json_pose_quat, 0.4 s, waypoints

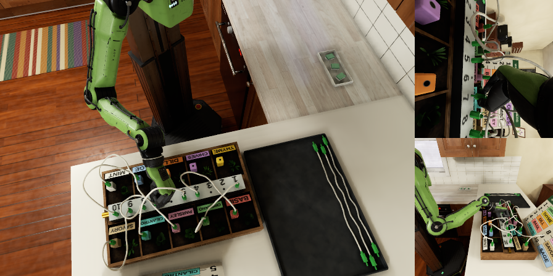R 524 -453 1052, 14 -70 -70, 98 19 1, 1, tips 16 36 123, 16 58 125, 7 44 63, -11 42 56. Base. Camera 789 -435 1934, -34 27 -90, 66 75 -2
{"arm": {"position": [0.524, -0.453, 1.052], "rotation": [0.302, 0.587, 0.710, -0.244], "gripper": 0.001, "thumb": [0.016, 0.036, 0.123], "index": [0.016, 0.058, 0.125], "middle": [0.007, 0.044, 0.063], "ring": [-0.011, 0.042, 0.056]}, "base": [0.000, 0.000, 0.000]}

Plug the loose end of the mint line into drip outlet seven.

{"arm": {"position": [0.522, -0.450, 1.047], "rotation": [0.298, 0.596, 0.709, -0.233], "gripper": 0.000, "thumb": [0.017, 0.052, 0.117], "index": [0.019, 0.041, 0.118], "ring": [-0.011, 0.043, 0.056]}}
